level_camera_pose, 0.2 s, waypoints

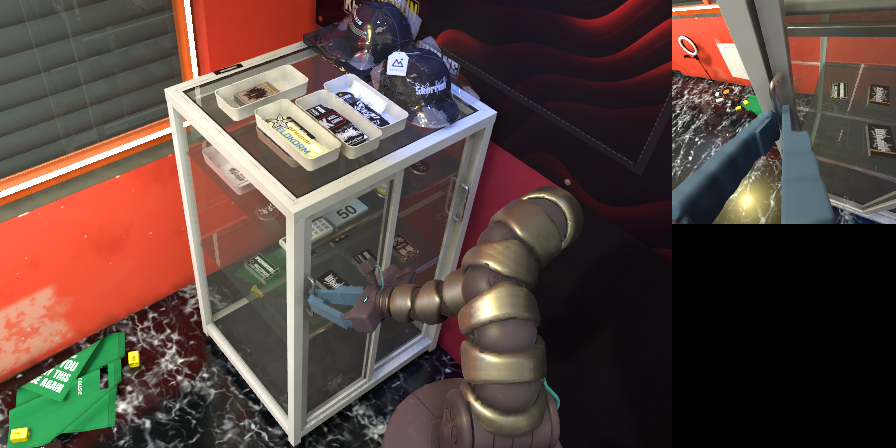R 6 1172 950, -79 46 41, 46 0 89, 7. Camera 1417, 3 70 71, 100 -5 0
R501793488421546541546500589007

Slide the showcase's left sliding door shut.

R500793487420545540545500590000
